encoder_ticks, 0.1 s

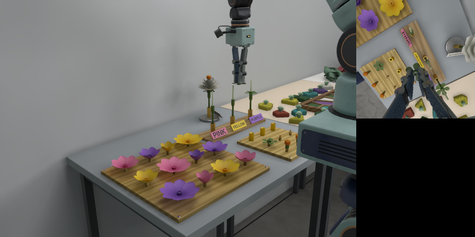R joints 17 33 -3 91 1 57 -97, 531 -175 206, -1 0 -100, 97 -23 -1, 13. Torso joints 384. Base. Camera -254 817 475, 71 -62 -32, -67 -75 -4
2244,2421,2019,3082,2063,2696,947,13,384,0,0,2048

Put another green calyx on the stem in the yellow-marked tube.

2241,2418,2017,3086,2060,2690,950,8,384,0,0,2048
